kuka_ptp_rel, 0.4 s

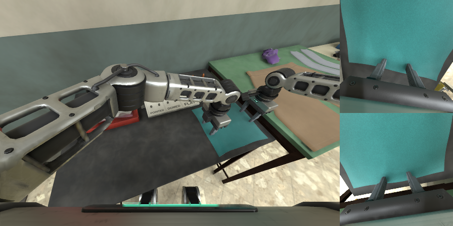R joints 81 64 -101 89 86 -70 -83, 449 -379 14, 1 0 -100, 95 33 1, 54. L joints 80 -21 -104 59 87 -76 10, 380 -175 14, 0 0 -100, -95 -33 0, 53. Torso joints 391. Base. Head 0 52. Camera 115 0 457, 61 0 -79, 0 -100 0

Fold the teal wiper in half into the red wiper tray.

R: PTP_REL {A1 0.00, A2 -0.36, A3 0.03, A4 -0.42, A5 0.18, A6 -0.36, A7 -0.11}
R: GRIP(46.1)
L: PTP_REL {A1 -0.03, A2 -0.06, A3 0.04, A4 -0.06, A5 -0.06, A6 0.13, A7 0.01}
L: GRIP(46.5)
